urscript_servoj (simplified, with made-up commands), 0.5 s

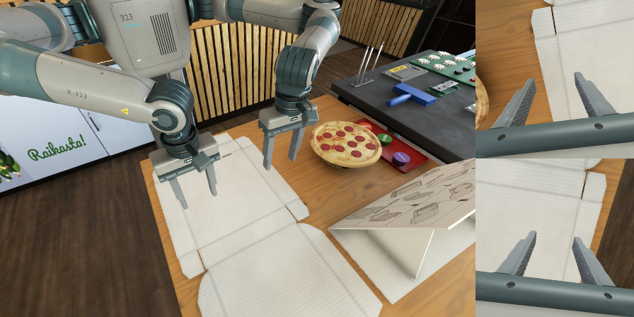R joints 105 19 -117 85 107 -70 62, 669 -89 107, 0 0 -100, -4 -100 0, 65. L joints 86 30 -86 86 -91 89 -128, 676 150 109, 0 -6 -100, -8 -100 6, 70. Torso joints 664. Base. Camera 1011 -139 571, -63 30 -72, 49 87 -6
right: servoj([1.8337, 0.3291, -2.0392, 1.4803, 1.8652, -1.2215, 1.0793])
right: rq_move(126)
left: servoj([1.5079, 0.5242, -1.4941, 1.5036, -1.5958, 1.5604, -2.2407])
left: rq_move(116)
set_torso([0.664])
set_base([0.000, 0.000, 0.0000])

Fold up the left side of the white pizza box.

right: servoj([1.7150, 0.3076, -2.0963, 1.4502, 1.7777, -1.1098, 1.0971])
left: servoj([1.3937, 0.5125, -1.5376, 1.4704, -1.6834, 1.4520, -2.2599])
set_base([0.000, 0.000, -0.0002])
